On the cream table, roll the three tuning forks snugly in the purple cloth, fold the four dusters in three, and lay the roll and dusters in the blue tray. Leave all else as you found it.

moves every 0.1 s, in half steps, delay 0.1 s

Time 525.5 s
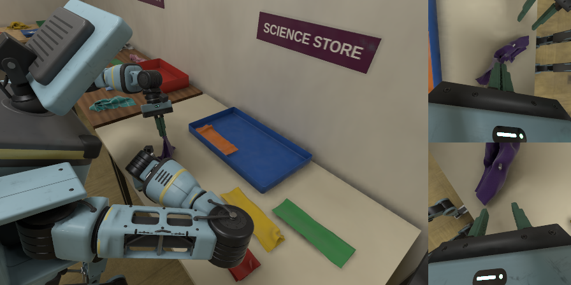C538 R452668396504589546593479531050e506617319 L452643442520588458410500457002e368607488

L524502519
L524502517
L524502517
L524500517
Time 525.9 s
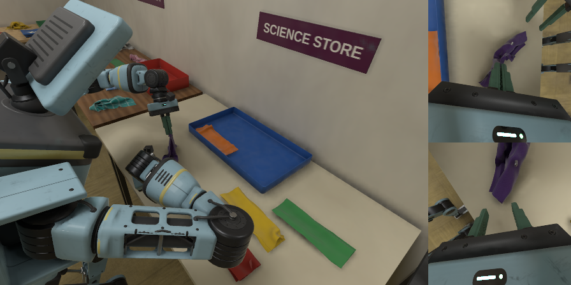C538 R452668396504589546593479531050e506617319 L457644446520588458410500457002e372607487

L525500516
L523500515e519490493
L518500513
L514498509
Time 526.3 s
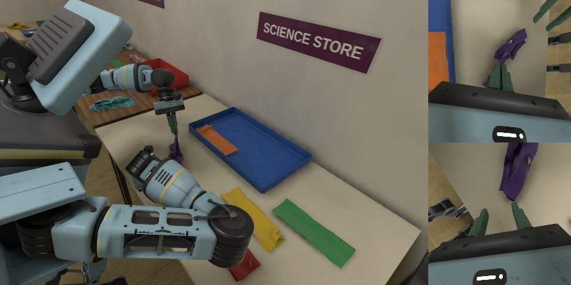C538 R453668396504589546593479531050e506617319 L461644449520588458410500457002e375606486

R500500500
L503498501
hold
hold
